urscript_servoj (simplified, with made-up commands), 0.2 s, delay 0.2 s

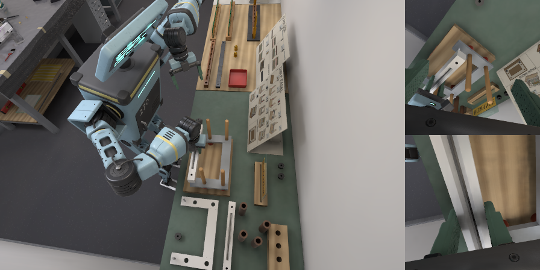R joints 121 40 -108 116 -82 78 -28, 407 -163 169, 0 0 -100, 98 21 0, 32. L joints 150 34 -96 126 -59 76 -140, 311 74 373, 20 -16 -97, 76 65 5, 110. Torso joints 488. Base. Camera 678 -568 1084, -25 46 -85, 94 34 -9
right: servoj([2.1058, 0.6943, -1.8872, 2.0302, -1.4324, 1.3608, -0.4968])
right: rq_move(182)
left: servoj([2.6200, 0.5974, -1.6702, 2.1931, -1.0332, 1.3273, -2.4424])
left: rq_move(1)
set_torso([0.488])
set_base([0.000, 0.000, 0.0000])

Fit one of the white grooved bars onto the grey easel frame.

right: servoj([2.0984, 0.6935, -1.8903, 2.0301, -1.4408, 1.3557, -0.4953])
right: rq_move(255)
set_base([0.000, 0.000, 0.0003])
